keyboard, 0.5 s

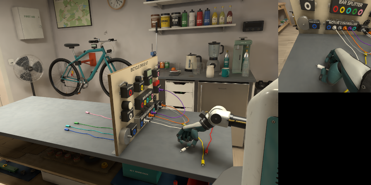R 193 537 845, -37 87 -32, -65 0 76, 12, tips 18 28 106, 18 66 108, 7 44 74, -10 41 66, -21 39 59. Base. Camera 560, -2 29 96, 100 5 0

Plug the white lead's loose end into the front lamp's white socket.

> a2 f23 s2 e1 x1
